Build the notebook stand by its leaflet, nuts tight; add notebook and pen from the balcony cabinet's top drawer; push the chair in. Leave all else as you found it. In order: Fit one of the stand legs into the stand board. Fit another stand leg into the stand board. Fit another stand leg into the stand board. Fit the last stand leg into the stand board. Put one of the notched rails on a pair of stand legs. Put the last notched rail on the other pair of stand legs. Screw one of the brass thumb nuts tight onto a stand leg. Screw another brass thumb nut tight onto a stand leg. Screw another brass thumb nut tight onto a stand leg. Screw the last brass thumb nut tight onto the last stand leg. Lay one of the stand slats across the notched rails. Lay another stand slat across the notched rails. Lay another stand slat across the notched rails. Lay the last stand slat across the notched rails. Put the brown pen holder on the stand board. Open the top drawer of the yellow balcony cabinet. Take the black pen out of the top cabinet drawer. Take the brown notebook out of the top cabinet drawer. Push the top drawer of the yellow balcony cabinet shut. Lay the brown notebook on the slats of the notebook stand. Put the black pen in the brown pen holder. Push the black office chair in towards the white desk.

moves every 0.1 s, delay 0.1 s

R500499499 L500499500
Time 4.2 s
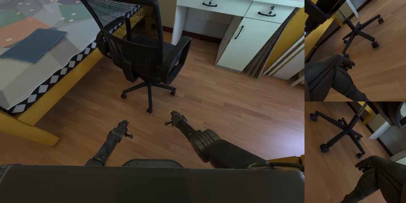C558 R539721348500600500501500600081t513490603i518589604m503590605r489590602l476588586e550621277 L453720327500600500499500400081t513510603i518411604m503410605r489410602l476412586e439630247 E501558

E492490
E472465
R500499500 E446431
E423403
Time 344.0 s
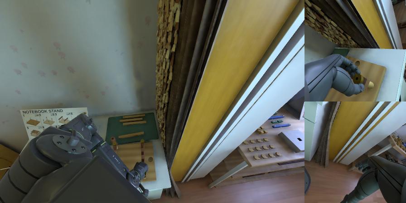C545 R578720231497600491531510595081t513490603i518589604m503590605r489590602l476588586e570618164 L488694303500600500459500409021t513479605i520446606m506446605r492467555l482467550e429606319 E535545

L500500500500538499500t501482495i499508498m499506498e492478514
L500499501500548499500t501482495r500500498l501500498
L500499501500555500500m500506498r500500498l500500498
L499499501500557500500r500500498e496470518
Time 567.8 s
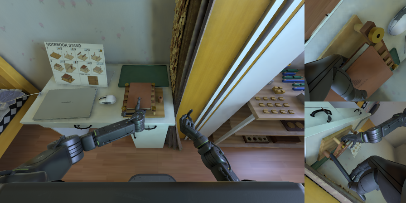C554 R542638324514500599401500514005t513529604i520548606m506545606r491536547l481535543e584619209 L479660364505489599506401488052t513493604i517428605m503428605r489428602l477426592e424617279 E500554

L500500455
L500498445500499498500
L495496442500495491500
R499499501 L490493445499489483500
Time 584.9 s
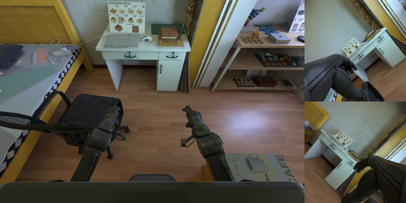C554 R542640325495588548491452587065t513500605i520578605m506578605r491534556l482533550e572626216 L455644329500590543501543410052t513493605i517428605m503428605r489428602l477426592e430627223 E500554

B443545504
B446543503
B449540503
B453537503
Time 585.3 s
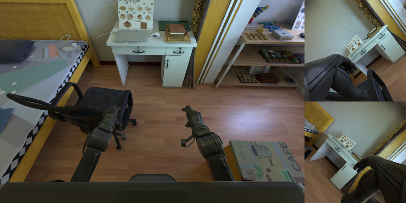C554 R542640325495588548491452587065t513500605i520578605m506578605r491534556l482533550e573626217 L455644329500590544501544410052t513493605i517428605m503428605r489428602l477426592e431627223 E500554

B458534503
B463529502
B470524502
B477518502
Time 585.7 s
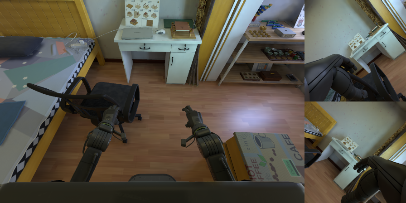C554 R542639325495587548491452587065t513500605i520578605m506578605r491534556l482533550e572626216 L455644329500590544501544410052t513493605i517428605m503428605r489428602l477426592e430627222 E500554

B485512501
B492506500
B498505500
B501510501
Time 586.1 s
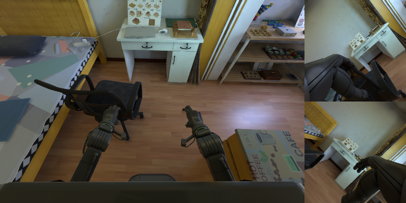C554 R542639325495587548491452587065t513500605i520578605m506578605r491534556l482533550e571626214 L455644329500590544501544410052t513493605i517428605m503428605r489428602l477426592e429627221 E500554

B501521502
B501532502
B502541502
B503549503
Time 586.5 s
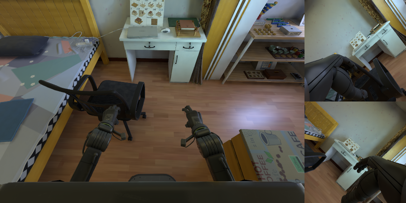C554 R541640325495588548491452587065t513500605i520578605m506578605r491534556l482533550e571626213 L454644329499590543500543410052t513493605i517428605m503428605r489428602l477426592e429627220 E500554

B503556504
B502562504
B503566504
B503569505
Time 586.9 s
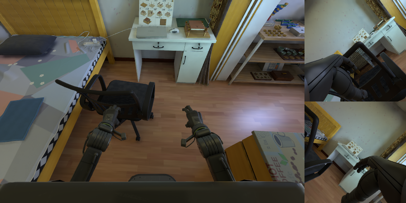C554 R542640324495588548491452587065t513500605i520578605m506578605r491534556l482533550e573626213 L455644329500590543500543410052t513493605i517428605m503428605r489428602l477426592e431627219 E500554

B503569505
B503569504
B503567504
B503563504
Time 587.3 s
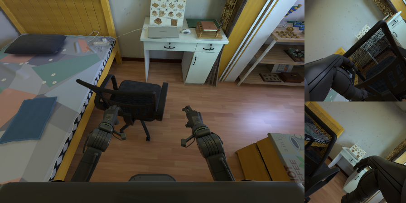C554 R542640325495588548491452587065t513500605i520578605m506578605r491534556l482533550e574626213 L455644329500590543501543410052t513493605i517428605m503428605r489428602l477426592e432627220 E500554

B502557504
B502550503
B502542503
B502533502
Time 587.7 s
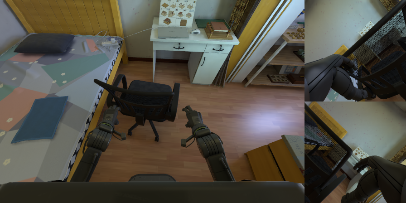C554 R543640325495588548491452587065t513500605i520578605m506578605r491534556l482533550e573626213 L456645329500590543501543410052t513493605i517428605m503428605r489428602l477426592e431627220 E500554

B501523502
B500512501
hold
hold
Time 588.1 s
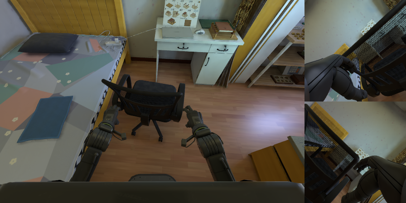C554 R543640325495588548491452587065t513500605i520578605m506578605r491534556l482533550e572626213 L456645329500590543501543410052t513493605i517428605m503428605r489428602l477426592e430627220 E500554

hold
hold
hold
R491494508t500498500i500503500m500503500 L495493510501503500500t500506500i500494500m500494500r500493500l501497499
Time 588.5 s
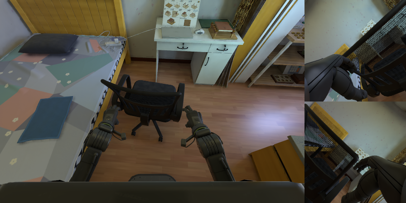C554 R542640325495588548491452587065t513500605i520578605m506578605r491534556l482533550e570626213 L455644329500590543501543410052t513493605i517428605m503428605r489428602l477426592e428627220 E500554

R484488517501501500500e490510523 L491486522502507500500t500509500i500491500m500491500r500491500l501495498
R473481529501502500500e491514542 L486477537503511499500
R466476537502502500500e496514557 L481472547503515499500l500497499
R461473542502503500500e494512567 L478467554504517499500
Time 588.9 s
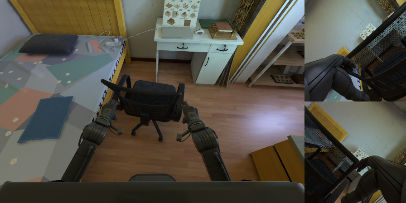C554 R537636330496587549492451587070t513498605i520581605m506581605r491534556l482533550e568628219 L452640336503589545494545411069t513501605i517420605m503420606r489420602l478421590e422627226 E500554

R459471544502503500500e493508573 L476465556504518499500
R458470544502503500500e494502577 L476463556505518499500l499499500
R459472543502502500500e497495578 L477465555504517499500
R466483541502502501500e502490570 L480475553504515499500l499498499
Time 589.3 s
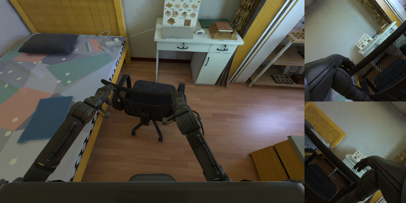C554 R524628344497586550495450586070t513498605i520581605m506581605r491534556l482533550e566631241 L446630353513587547477549416070t513502605i517420605m503419605r489419602l477420590e404618245 E500554

R474497538502501501500e501490554 L485488549504512498500
R485513532e500493534 L493504540503508499500
R493522525e498496518 L499516530
R498525519e497498508 L504523521
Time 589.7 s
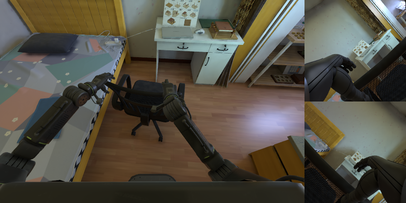C555 R516627356498585552496448585070t513498605i520581605m506581605r491534556l482533550e565628259 L442627368520586548467552421070t513502605i517419605m503419605r489419602l477421590e395607260 E500554

R500524515e498498505 L507524515
R501522512e502497507 L507523512
R500520510500500500500e507495510 L506520510
R501514507e508496510 L504514507
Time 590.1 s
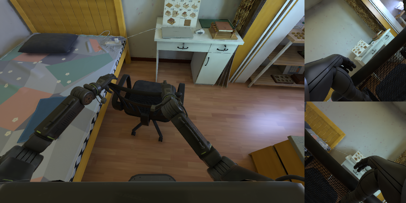C555 R515635361498585552496448585070t513498605i520581605m506581605r491534556l482533550e565628262 L444635374520585548467552421070t513502605i517419605m503419605r489419602l477421590e398607265 E500554

hold
L502503501
Rr500499502
hold
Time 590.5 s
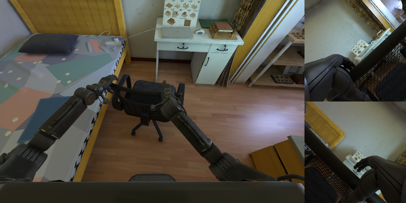C554 R515636363498585552496448585070t513498605i520581605m506581605r491535553l482533550e567627265 L444637375520585548467552421070t513502605i517419605m503419605r489419602l477421590e400608267 E500554

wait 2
Rr500499503
Rt500504500i500495500m500494500 Lt500496500i500506500m500505500r500504500l500506502
hold
Ri500495500 Li500506500r500504500l500505501
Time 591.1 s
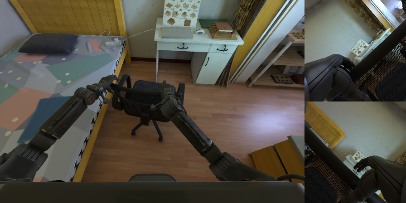C554 R515636363499586552496448585066t513500605i520578605m506578605r491535553l482533550e567627265 L444637376520585548467552421066t513500605i517422605m503422605r489421602l477425592e400608268 E500554

Rt500503500i500495500m500495500 Lt500497500i500506500m500505500r500504500l499502500
Rt500503500i500495500m500495500 Lt500497500i500506500m500505500r500504500l499500499
Rt500503500i500495500m500495500 Li500506500m500505500r500504500l499499499
Rt500503500i500495500m500495500 Lt500497500i500505500m500505500r500505500l499498498
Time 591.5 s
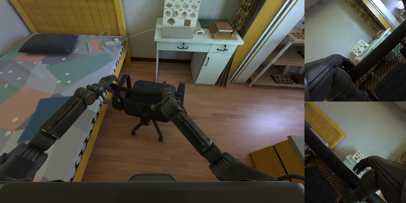C554 R515636363499586552496448585056t513504605i520572605m506572605r491535553l482533550e567627265 L444637376520585548467552421055t513496605i517430605m503428605r489426602l478432593e400608267 E500554

Rt500503500i500495500m500495500 Lt500497500i500505500m500505500r500505500
Rt500504500i500495500m500495500 Lt500497500i500505500m500505500r500505500l499497499
Ri500495500m500495500 Lt500497500i500505500m500505500r500505500l500494499
Rt500504500i500495500m500495500 Lt500497500i500505500m500505500r500505500
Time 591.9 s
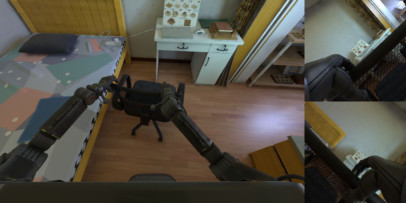C554 R515636363499586552496448585046t513507605i520566605m505566605r491535553l482533550e567627265 L444637376520585548467552421046t513493605i517436605m503433606r489432602l477428592e400608267 E500554

Rt500504500i500495500m500495500 Lt500496500i500505500m500506500r500505500
Rt500504500i500495500m500495500 Li500505500m500505500r500505500
Rt500499500i500495500m500495500 Lt500496500i500504500m500506500r500506500
Ri500495500m500495500 Lt500495500i500504500m500506500r500506500
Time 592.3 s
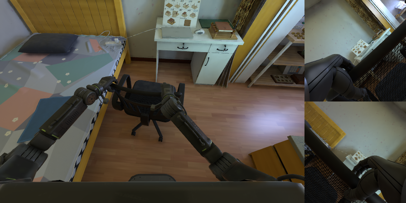C554 R515636363499586552496448585038t513510605i520560605m505560605r491535553l482533550e567627265 L444637376520585548467552421036t513490605i517442605m503440606r489438602l477425591e400608268 E500554

Ri500495500m500495500 Li500505500m500506500r500506500
Ri500495500m500495500 Lt500495500m500506500r500506500
Ri500495500m500495500 Lt500495500i500505500m500506500r500506500
Ri500495500m500495500 Lt500494500i500505500m500506500r500506500
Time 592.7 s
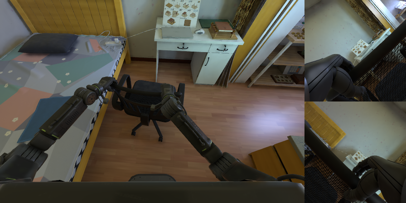C554 R515636363499586552496448585033t513508605i520554605m505554605r491535553l482533550e567627265 L444637376520585548467552421025t513484605i517447605m503447606r489445602l477425591e400608267 E500554

Ri500495500m500495500 Lt500494500i500505500m500506500r500506500
Ri500495500m500495500 Lt500494500i500505500m500506500r500506500
Ri500494500m500495500 Lt500494500i500505500m500506500r500506500
Ri500494500m500495500 Lt500494499i500505500r500506500
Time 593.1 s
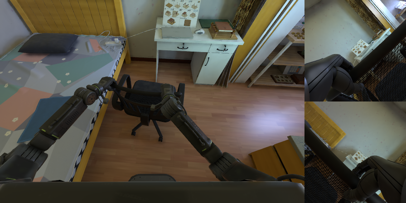C554 R515636363499586552496448585027t513508605i520548606m505548605r491535553l482533550e567627265 L444637376520585548467552421011t513478605i517453605m503455606r489453603l477425591e400608267 E500554

Ri500494500m500495500 Lt500494500i500501500
Rt500509499i499498499m500499499 Lt500498499i500502499r500503499
Rt501520497i498495496m499495496r500499501l500500498 Lt501486496i500510496m500504498r500503499l500501500
Rt502532492i497490494m499491493r500500499l501500498 Lt502474489i499516493m501508496r501505498l500502501
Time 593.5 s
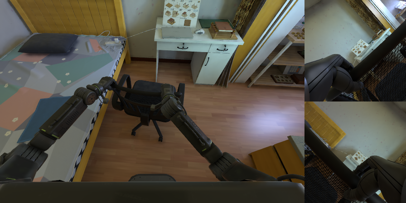C554 R515636363499586552496448585020t513510605i520542605m505543605r491535553l482533550e567627265 L444637376520585548467552421007t513475605i517454606m503457606r489456603l477425591e400608267 E500554

Rt503537488i497488493m499488492r500500499 Lt504466482i499520490m501511493r501506497l500503501
Rm499492495r500500499l501501498 Lt504467483i499517492m501510494r501507497
Rt503537487i498494498m499494498r500500499l501500498 Lm500510494l500501500
hold
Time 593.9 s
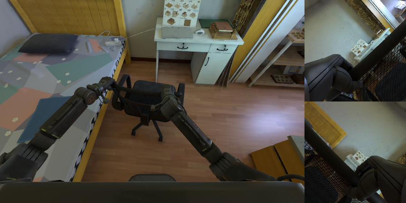C554 R515637362499586551495449586004t513515604i516531598m504532597r491539552l483533547e567627265 L444637376520586548466552421002t513472604i517457604m504458605r489457603l476428592e400608268 E500554

Rl500500498
Ri499496498r500499499l500500498
hold
Rl500500498
Ri499495497l500501499
Li499515493m498511494r502507497l501501500
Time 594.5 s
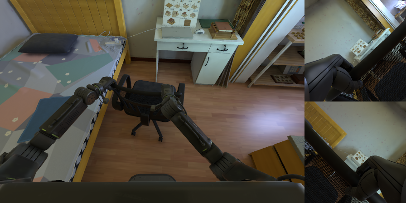C554 R515637362499586551495449586003t513515604i517531600m504531598r491540552l483533544e567627265 L444637376520586547466551421002t513472604i517457604m506458605r489457603l476427592e400608268 E500554

hold
Rl500501499
B501498500
Ri498495496 B503494501
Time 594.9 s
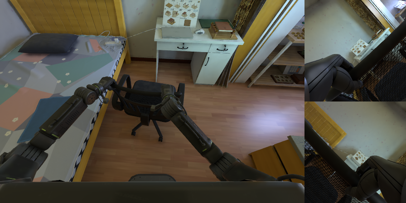C554 R515637362499586551495449586003t513515604i517531600m504531598r491540552l482534543e567627265 L444637376520586547466551421002t513472604i518457604m505458605r489457603l477428592e400608268 E500554

Rl499501500 B506486503
B509478504
Ri499495497 Lt505467482i499513494m500509494 B512470505
B515464505
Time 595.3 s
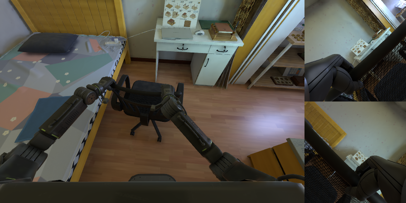C554 R516637363499586551495449586003t513516604i517532600m504531598r491541553l481535543e567627265 L445637375520586547467551421002t513475605i517460604m504461605r490460602l477428592e401608268 E500554

Rt503533488i498493496m500496497 Lt505464482i499509496m500505497 B518457506
Rt503533487i498494496m500496497 Lt504464482i500513493m501506496r500502499 B520451507
Ri498493496 B522445508
B524441509
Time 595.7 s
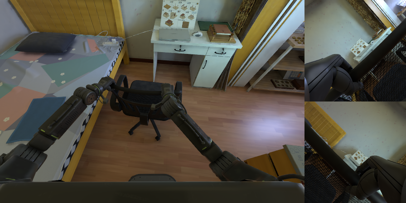C554 R516636364500586551494449586003t513519604i518534601m504533600r490542554l481535543e566626265 L445637375520586547466551421002t512476604i515461603m505462604r490461601l477428592e399608266 E500554

B526437511
B528434512
Lt505465483r501504498 B529432513
B529431513
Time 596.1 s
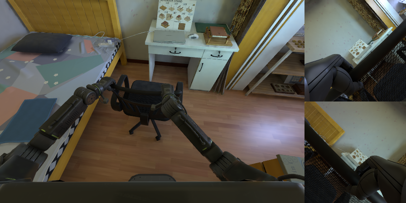C554 R516636363500586551494449586003t513518604i518534602m504533600r490542554l481535543e565626264 L445637375520586547467551421002t513475604i517461603m506461604r489461601l477428592e398608266 E500554

Ri498494496m500496497 B529431513
Ri498495497m500497498 B529431512
B529433512
Ri499496498m500498499 B528435512
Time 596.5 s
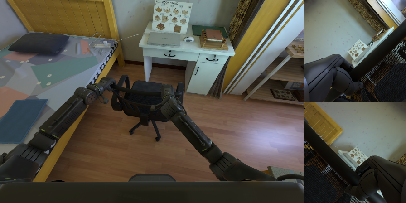C554 R515636363499586551495449586003t514517604i517533601m504532599r491541553l481535543e564627264 L444637376520586547466551421002t513475604i517461603m506461604r489460602l477428592e397608267 E500554

Ri499497498 B527437512
B525441511
Ri499496498m500499499 Lm498508495r502506497 B523446511
B521451509
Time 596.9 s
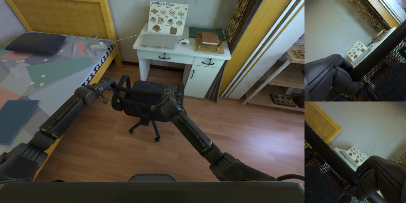C554 R515636362499586551495449586003t514516604i517532600m504532599r491541553l481535543e564627264 L444637376520586547466551421002t513475604i517461603m506461604r489460602l477428592e397608267 E500554

Ri499497498 B518457508
B515464507
Ri499497498m500499500 B512471506
Ri499498499 B510477504
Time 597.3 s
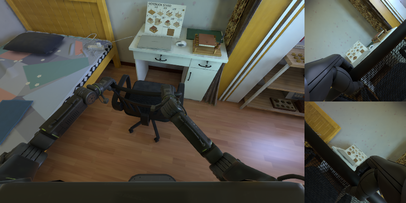C554 R515636362499586551495449586003t514516604i517532600m504532598r491541552l481535543e565627264 L444637376520586547466551421002t513474604i517460603m504460604r490460602l477428592e398608268 E500554

Ri499499500 B506485503
Ri499498499 B503493501
Ri499497498
Ri499495497
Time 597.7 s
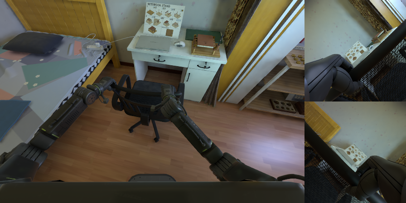C554 R515636362499586551495449586003t514517604i516533601m504532599r491541552l481535543e566627265 L444637376520586547466551421002t513474604i517460604m504460604r490459602l477428592e399608268 E500554

Rt502534487
Ri499498499 Lt505467484i499516492r501507496
hold
Ri499499499
hold
Li498517490
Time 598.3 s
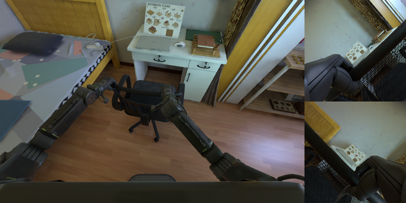C554 R515636362499586551495449586003t513516604i518533601m504532599r490541552l481535543e567627265 L444637376520586547466551421002t513474604i518459604m504460604r490459602l477428592e400608268 E500554

Ri499497498
Ri500496498
Ri500497499
Ri500499500
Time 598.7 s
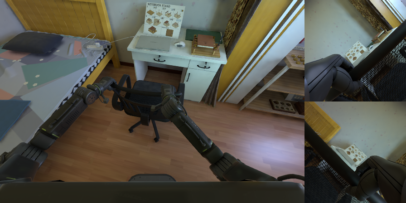C554 R515636362499586551495449586003t513517604i517532600m504532599r490541552l481535543e567627265 L444637376520586547466551421002t513474604i518459603m504460604r490459602l477428592e400608268 E500554

Ri500497499
R500500500500500500500i500496497 L500500500500500500500 B502500500
Rt501534487i499497498 B508498500
Ri500496497 B518496500
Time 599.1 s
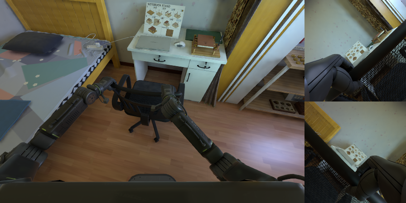C554 R515636362499586551495449586003t513517604i516533601m504532599r490541552l481535543e567627265 L445637376520586547466551421002t513474604i518460603m504460604r490459602l477428592e400608269 E500554

Ri500498499 B529493499
Rt503534487i498495497m500497497 B539491499
Li499515492m500509494r501507496 B547490499
Rm500498498 L501500503 B552489499
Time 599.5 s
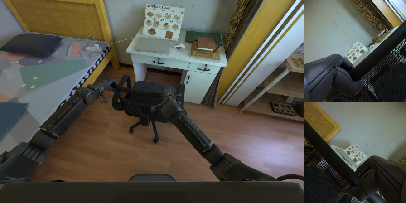C554 R516637362499586551494449586003t513516604i517532600m504531599r491540552l481535543e568627266 L445637377520586547466551421002t513474604i518460603m504460604r490459602l477428592e401608270 E500554

B556488499
Ri499496498 B557487500
B556487500
Lt505469485m500511494r500508495 B553488500
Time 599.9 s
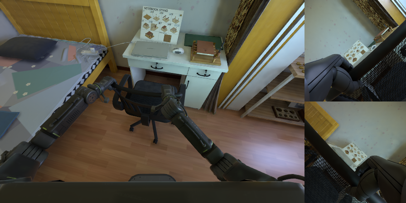C554 R515637361499586550494450586003t514516604i517531600m504531598r491540551l481535543e567627265 L445637376520586547466551421002t513473604i517459604m504459605r491458602l477428592e400608269 E500554

Ri499495497 B548490500
B540492500
B531493499
Lm501512493r502509495l500501500 B520495499
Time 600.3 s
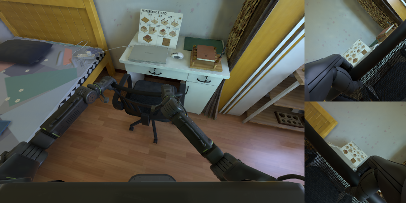C555 R515636361499586550494450586003t514516603i517532601m504531598r491540552l481535543e567626263 L445637376520586547466551421002t513473604i516459604m503459605r489458602l477428592e400608267 E500554

Rt502534488 B509498500
hold
hold
Rm500497498
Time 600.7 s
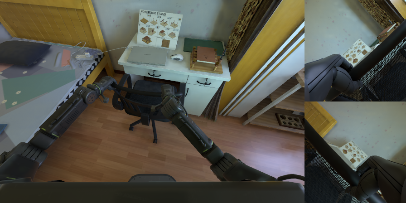C555 R515636361500587550494450586003t514517603i517532601m504531598r491540552l481535543e567626263 L445637375520586547466551421002t513473604i516459604m504459605r490458602l477429592e400608267 E500554

hold
hold
R500500504500500500500 L501500505500500500500
R501500509 L502500510
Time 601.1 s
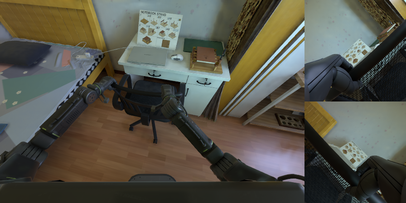C554 R515636361499586550494450586003t514517603i517532601m504531598r491540552l481535543e567626264 L445637376520586547466551421002t513473604i516459604m504459605r490458602l477429592e400608268 E500554

R502500513 L503500515500499500500
R503500516 L503500518
R503500516501499501500i498494496 L504500518
R503499515 L504500517
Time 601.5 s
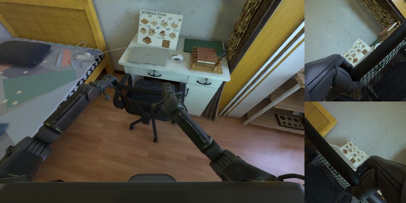C554 R516637365500587550493450587002t514517603i517532601m504531599r491540552l481535543e567626267 L446638381519587546466550421002t513474604i516460603m504460605r490459602l477429592e402607273 E500554

R503499514 L503500512
R504499513 Li500514493m501511493
R503499510
Ri498494496
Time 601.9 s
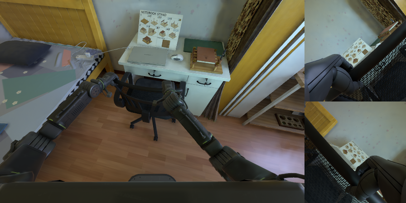C554 R517637369500587550492450586002t514517603i517532601m504531599r491540552l481535543e567624270 L447637384519587546466550421002t513474604i516459604m503460605r490459602l477429592e404606276 E500554

hold
Li500516492m501512492
hold
hold
R500499505 L499500501
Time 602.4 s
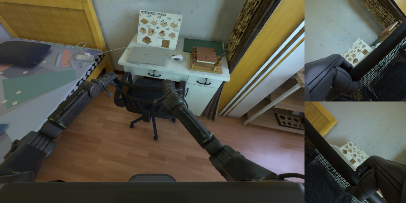C554 R517637370500587550492450586002t514517604i517532600m504531598r491540552l481535543e567624271 L447637385519587546466550421002t513474604i516459604m504460605r490459601l477429592e404606277 E500554

R500499507 L500500504
R500499508
L499500503
hold
